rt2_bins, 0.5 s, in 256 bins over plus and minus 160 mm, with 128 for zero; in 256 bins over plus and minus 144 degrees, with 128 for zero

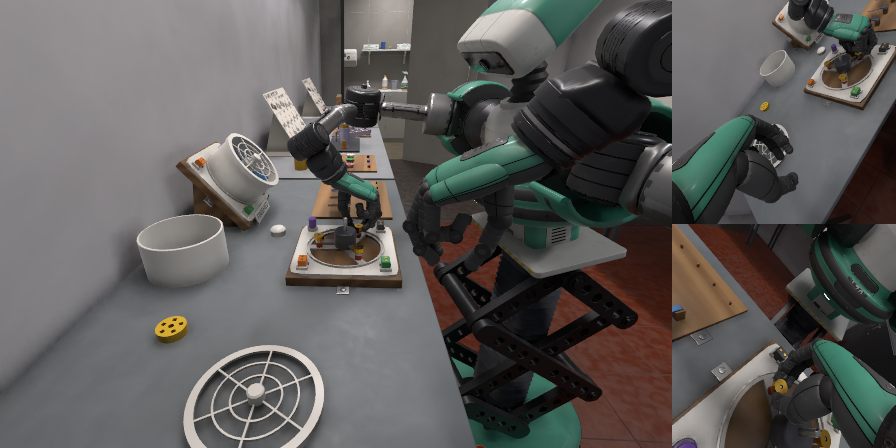R 405 -15 905, 0 0 -100, -99 -14 0, 12, tips 15 33 123, 23 61 125, 5 59 124, -10 41 62, -21 40 56. L 366 358 1048, 0 -1 -100, -82 58 0, 24, tips 15 -27 124, 24 -67 125, 6 -66 125, -10 -41 66, -21 -39 60. Camera 523 656 1237, -9 -90 -43, -99 11 -1

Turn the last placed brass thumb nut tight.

0 129 128 128 128 128 71 255 127 116 134 129 133 130 129 132 130 128 128 126 128 129 126 128 128 128 128 128 128 190 128 128 128 128 128 128 128 128 128 128 128 128 128 128 128
